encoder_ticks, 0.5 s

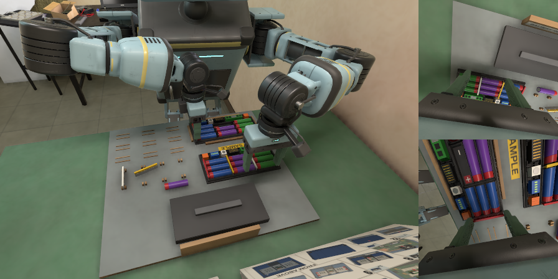R joints 143 17 -104 127 -78 72 9, 332 -27 52, 0 0 -100, 99 12 0, 67. L joints 126 29 -84 93 94 -98 -109, 539 129 99, 0 0 -100, 11 -99 0, 75. Torso joints 343. Base. Camera 879 -70 546, -70 12 -71, 14 99 3
3669,2239,870,3488,1166,2871,2147,67,3484,2381,1089,3106,3121,934,805,75,343,0,0,2048

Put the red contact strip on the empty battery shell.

3654,2233,854,3491,1140,2860,2158,64,3484,2381,1089,3106,3121,934,805,75,343,0,0,2048
